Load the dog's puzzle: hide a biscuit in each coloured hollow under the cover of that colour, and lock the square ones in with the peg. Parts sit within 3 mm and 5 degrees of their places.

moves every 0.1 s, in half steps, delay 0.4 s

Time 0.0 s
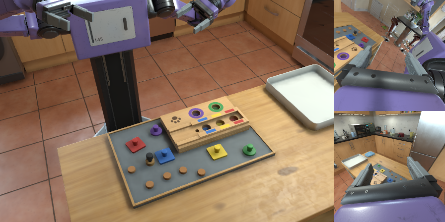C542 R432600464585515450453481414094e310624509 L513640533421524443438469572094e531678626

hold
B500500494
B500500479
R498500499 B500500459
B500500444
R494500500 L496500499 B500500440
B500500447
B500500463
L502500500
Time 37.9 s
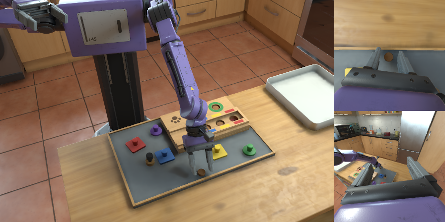C542 R409601465574515434437482425094e298624533 L522712406512584447403500478048e492616499

hold
hold
hold
hold
L500500500500500500497
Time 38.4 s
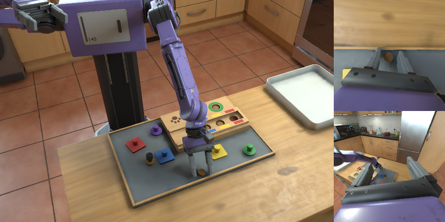C542 R409601465574515434437482425094e298624533 L522714406512584447403500478030e492618499

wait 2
L502484502
L505466507
L516442528500496500500
L533428555500494500500
L553428584500490500500
L566438607500486500500
L575456621500484500500
L579470631502482500500
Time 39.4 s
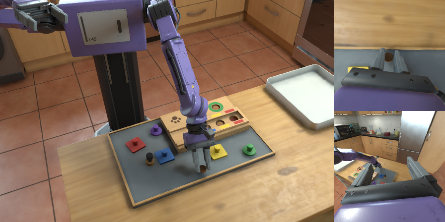C542 R409601465574515434437482425094e298624533 L523709408513584447403500477027e492615500

L581482633502482500500
L580490635502482500500
L580498635502482500500
L580504635500484500500
L581510633500486500500
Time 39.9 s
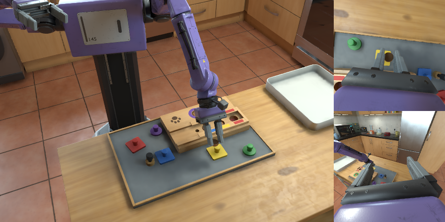C542 R409601465574515434437482425094e298624533 L536698428518583448405500468027e499596511

L574516625500490500500
L558522599
L539526572502496500500
L522526540
L510522519
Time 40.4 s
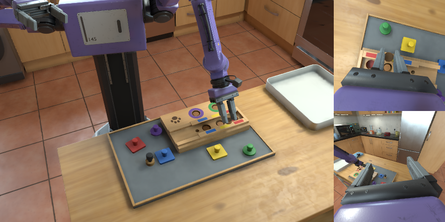C542 R409601465574515434437482425094e298624533 L552698454523583450409500458027e516586527

hold
L502508502
hold
hold
L500500500
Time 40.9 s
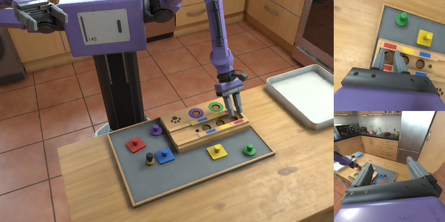C542 R410601465574515434437482425094e298624533 L558702466524584451410500456027e528587537

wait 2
L500510500
L502518500
L502526498
L502526498
L500520498
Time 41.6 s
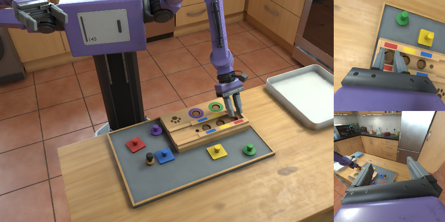C542 R409601465574515434437482425094e298624533 L558703466524584451410500456027e529587537

L500514500
hold
L500504500500500500506
L500500500
L500500500
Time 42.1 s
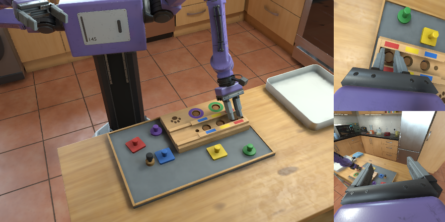C542 R410601465574515434437482425094e298624533 L559707466524584451410500456027e532590536

hold
hold
hold
L500482500
L502464492
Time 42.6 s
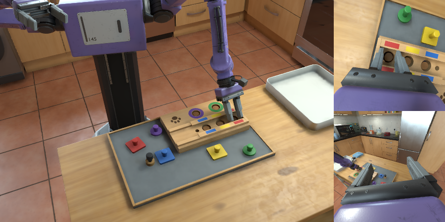C542 R410601465574515434437482425094e298624533 L559708466524584451410500456033e533591536

L511446459
L519442422500498500509
L528454383502496500500
L531472361e413542386
L531492351502496500500e428570383
L530506355
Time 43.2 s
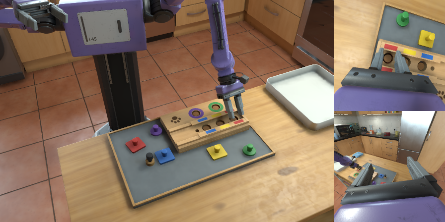C542 R410600465574515434437481425094e298624533 L560702463524584451410500456033e529588536

L524518382
L517526416
L509526451
L507522477
L504514493
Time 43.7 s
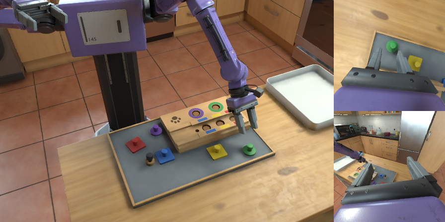C542 R409601465574515434437482425094e298624533 L566698437525585453412500453042e513596515

hold
hold
hold
hold
hold
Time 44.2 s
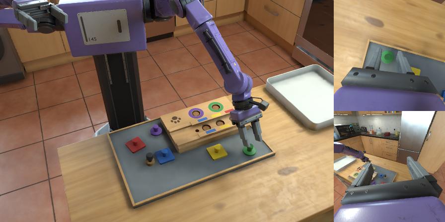C542 R409601465574515434437482425094e298624533 L567703428525584453412500453042e512606508

L502516500
L502532500
L502546500
L502548500
L502538500
L500526500
L500514502
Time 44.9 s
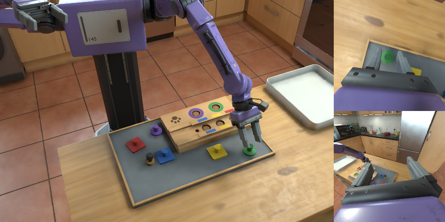C542 R409601465574515434437482425094e298624533 L567705428525584452412500453042e513607507

hold
hold
L500500500500500500472
hold
hold
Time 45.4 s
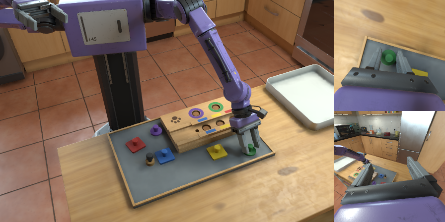C542 R409601465574515434437482425094e298624533 L568712428525584452412500453042e515612506

hold
hold
L500500500500500500492
hold
hold
L500484502
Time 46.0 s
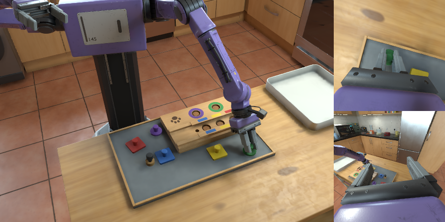C542 R409601465574515434437482425094e298624533 L568712429525584453412500453020e515612506

L499466506
L488440526
L476426552
L462426586
L451438610500502500500
L444456629
L439474636
L436488639502504500500
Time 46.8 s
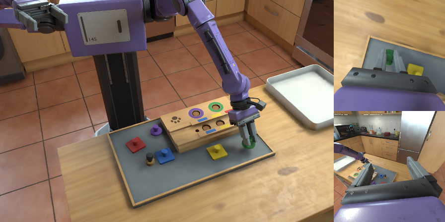C542 R410601465574515434437482425094e298624533 L566704433526584452412500453020e513605509

L435498641
L435508641
L436518637e547472603
L443528618502502502500e549488585
L454534594e546502561
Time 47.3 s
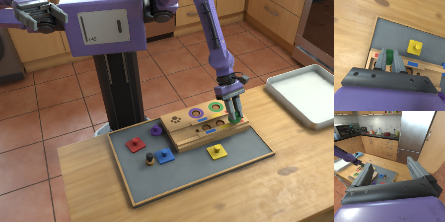C542 R410601465574515434437482425094e298624533 L555696457525584452411501454020e516585527

L470534561
L482532533
L493524515
L497518505
hold
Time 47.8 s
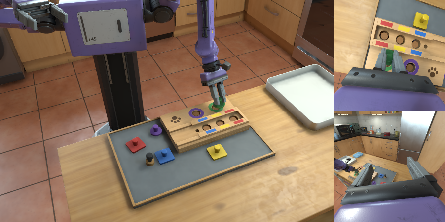C542 R409600465574515434437481425094e298624533 L545700481524584452410500456020e525580546

hold
hold
hold
hold
hold
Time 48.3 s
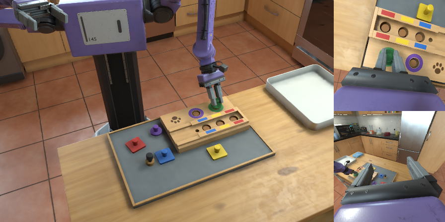C542 R409601465574515434437482425094e298624533 L543704483524584452410500456020e530583548

hold
L500504500
L500506498
L500510498
L500512498
L500514500
L500516500
L500520500
L500524498
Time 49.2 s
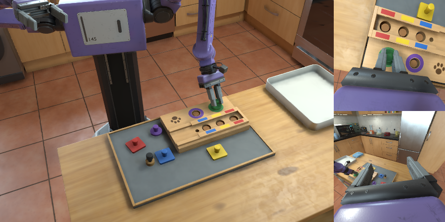C542 R409601465574515434437482425094e298624533 L543705483524584452410500456020e530583547

L502524498
hold
L502522498
hold
hold
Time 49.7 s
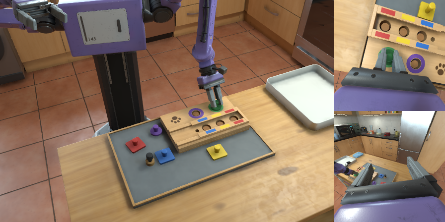C542 R409600466574515434437481425094e298624533 L543706483525584451410501456020e533585547

hold
L500514500
L500506500
L500502500
L500498500
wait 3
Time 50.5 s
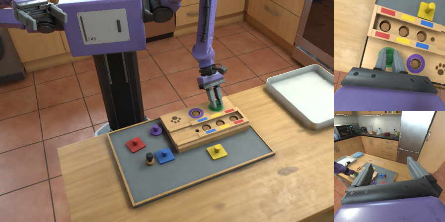C542 R409601465574515434437482425094e298624533 L543706483525584451410501456020e533585547

L500498500500500500516
L500500500
hold
hold
hold
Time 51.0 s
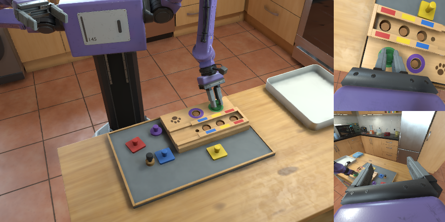C542 R410600465574515434437481425094e298624533 L543706483524584452410500456020e532585547

hold
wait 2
L500482500
L496464499
L474442488500504500500
L444430475500508500500
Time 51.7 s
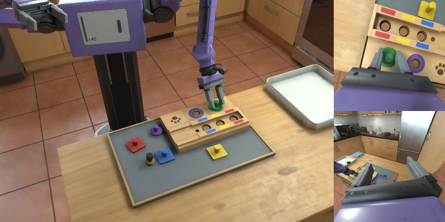C542 R409601465574515434437482425094e298624533 L543706483524584452410500456036e532585547

L409438459504518501500
L383454447506526501506
L366472441508534502500
L358486437508538502500
L356494439507540504500
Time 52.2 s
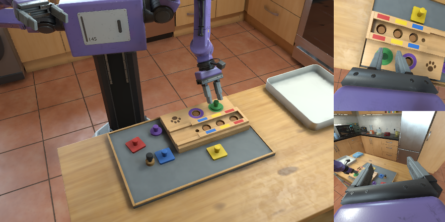C542 R410600465574515434437481425094e298624533 L539698481523584451409500458036e524579548

L356502439507540504500
L356508439507540504500
L358516437507538504500
L362526440505534503500
L373534445503526503500
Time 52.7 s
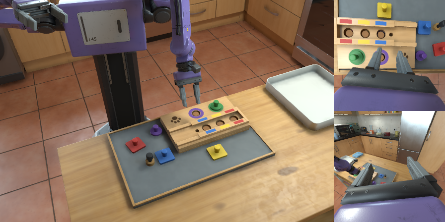C542 R409601465574515434437481425094e298624533 L513693470512587452402501479042e503573541

L401540457502516502500
L435542471
L467536484
L485528493
L497516497
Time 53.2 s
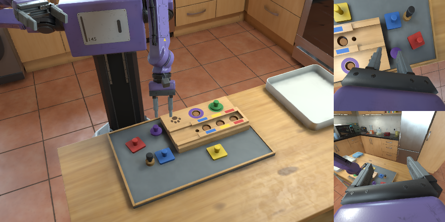C542 R409601465574515434437482425094e298624533 L487697459500589454400500501042e487577530

hold
hold
hold
L500516500
L502532500e516520475
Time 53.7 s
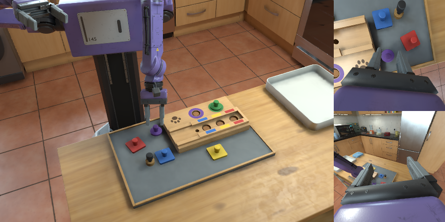C542 R410601465574515434437481425094e298624533 L481703456499589455400500503042e485582524

L502546498e524528466
L500546498e524530464
L500538498e523526472
L500528500e517520479
Le511512488
hold
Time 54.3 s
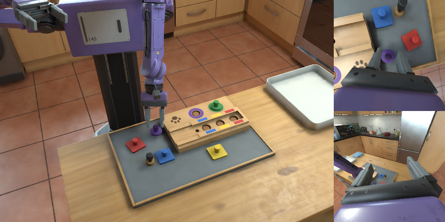C542 R409600465574515434437482425094e298624533 L481707456498589455400500503042e488584520

hold
L500500502500502500472
hold
hold
L500500500
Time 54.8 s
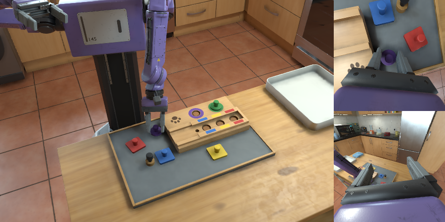C542 R409601465574515434437482425094e298624533 L481712455498589454400500503042e491588516

hold
L500500500500500500492
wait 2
L500486500
L506468501500498500500
L523444509500494500500
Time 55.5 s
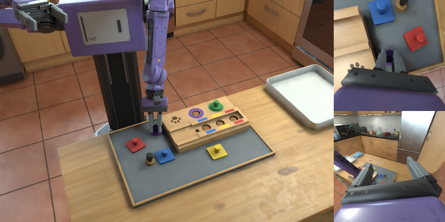C542 R409601465574515434437482425094e298624533 L481712456498589454400500504020e491588516

L547428521500488500500
L578428536500482500500
L604440548500476500500
L623462554500472500500
L630480558500470500500
L634498561502470498500
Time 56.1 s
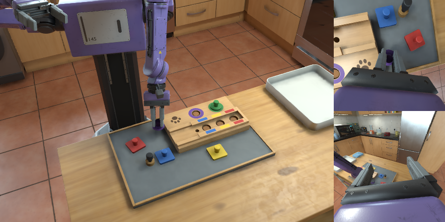C542 R409601465574515434437482425094e298624533 L485704457500589454400500500020e490583522

L630510560500474498500
L609520551500480498500
L585528540
L554530524
L528528514
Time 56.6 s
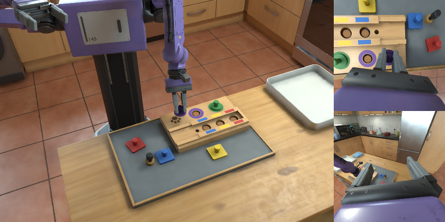C542 R410601465574515434437482425094e298624533 L508698468508589455402499482020e499576533

L511522505
L502514502
L500508500
hold
hold
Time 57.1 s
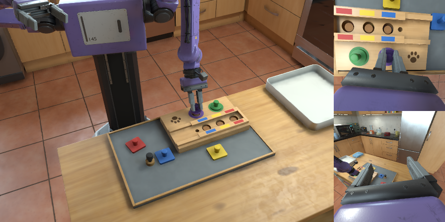C542 R410601465574515434437482425094e298624533 L522703474511589456403500475020e514579537

hold
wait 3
L500504500
L500506500
L500510500
L500512500
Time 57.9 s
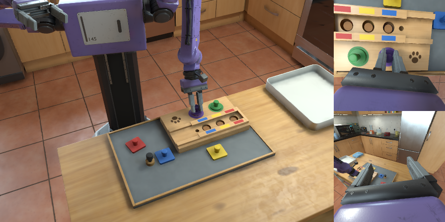C542 R409601465574515434437482425094e298624533 L522704474511589456403500475020e516580536

L500514498
L500518498
L500520498
L500524498
L500522498
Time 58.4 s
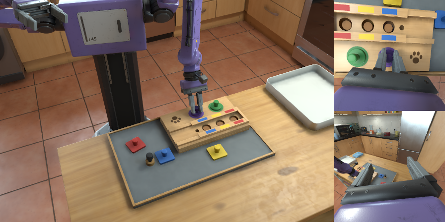C542 R409601465574515434437482425094e298624533 L522706474511589456403500475020e517581535

L500522498
L500522498
hold
hold
L500514500
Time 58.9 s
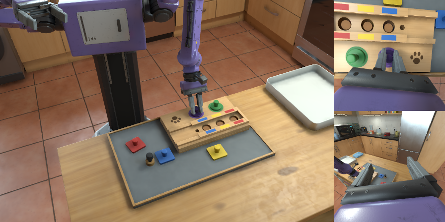C542 R409600466574515434437481425094e298624533 L522707474512588455403500475020e519582534

L500506500
L500502500
L500498500
hold
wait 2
L500498500500500500516
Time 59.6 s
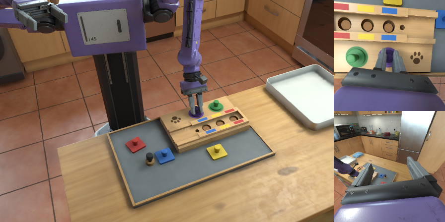C542 R409601465574515434437482425094e298624533 L522707474512589455403500475020e519582534

L500500500
hold
hold
hold
hold
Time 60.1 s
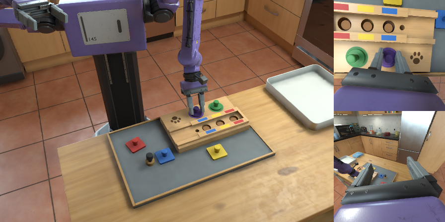C542 R409600465574515434437481425094e298624533 L522706474512589456403500475036e518582534

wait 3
Le513504507
Le529508515
Le546514523
Le557520527
Le566526533
Le575536539
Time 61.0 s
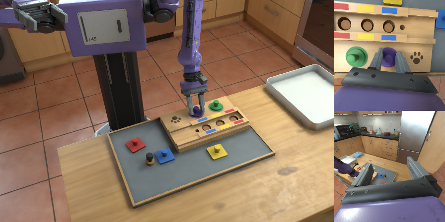C542 R409601465574515434437482425094e298624533 L522707474512589456403500475036e519582534

Le582546545
L500496500500500500506e580546547
L500480500e548524543
L495460497e511492535
L471440485
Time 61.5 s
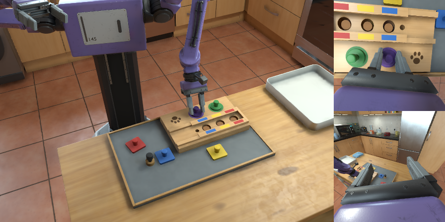C542 R409601465574515434437482425094e298624533 L522707474512589455403500475036e529586540

L443428469
L411436451500498500500
L389452438500496500500
L375472429e430488419
L367484425498496502500
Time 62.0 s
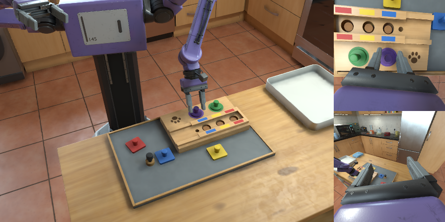C542 R410600465574515434437481425094e298624533 L521702474511589455403500475042e537589547

L363492424498496502500
L361498426498494502500
L363506426
L365514427498494502500e402530415
L368524429e400538418
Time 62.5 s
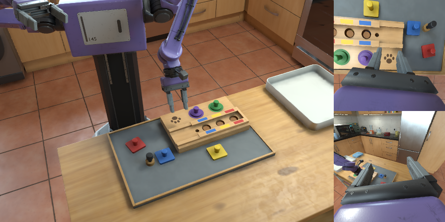C542 R410601465574515434437481425094e298624533 L501693462513589456404501473042e525584537

L379532436
L405540450
L436542465
L467536480
L490528492498500500500
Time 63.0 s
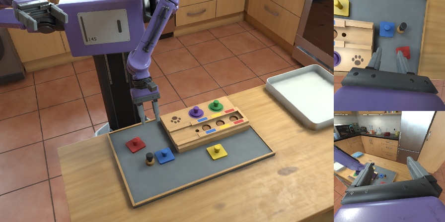C542 R410601465574515434437481425094e298624533 L475694448515588456405500469042e507588519

hold
hold
hold
hold
L500502500
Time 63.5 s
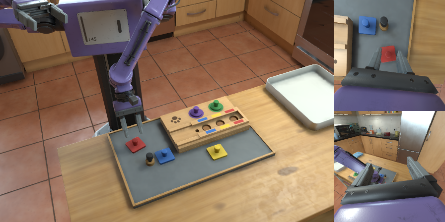C542 R409601465574515434437482425094e298624533 L462701441514588455405500469042e497596510

L500516500
L500530500
L502544500
L502546498
L502538500
L500526500
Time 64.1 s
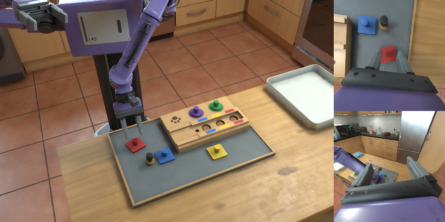C542 R409601465574515434437482425094e298624533 L462703441515588455405500469042e496596510

L500516500
hold
hold
L500500500500500500474
hold
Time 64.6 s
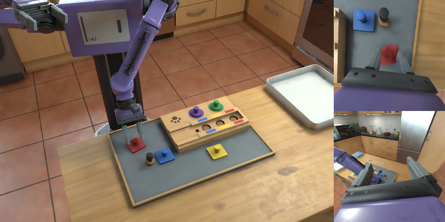C542 R409601465574515434437482425094e298624533 L462710441515588455405500469042e494600507

hold
hold
hold
L502500500500500500494
hold
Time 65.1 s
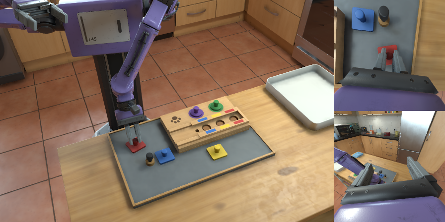C542 R409601465574515434437482425094e298624533 L462711441515588455405500469020e494601506

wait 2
L500484500
L506466499500502500500
L531442497500510500500
L563430494500522500500e568456544
L598438491500532500500
L622458488500538500500
L623484491500532500500
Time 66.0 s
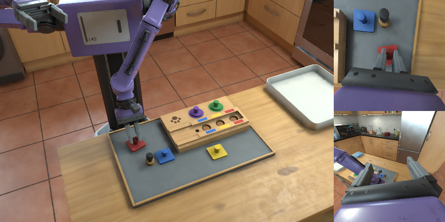C542 R409601465574515434437482425094e298624533 L463709441515588455405500469020e495600507

L607504491500522500500
L573516494
L542522497
L519520498
L506516499
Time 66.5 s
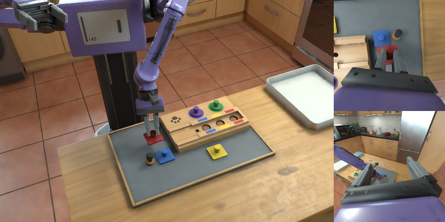C542 R410601465574515434437481425094e298624533 L482699439505588453401500489020e512594516

hold
hold
hold
hold
hold
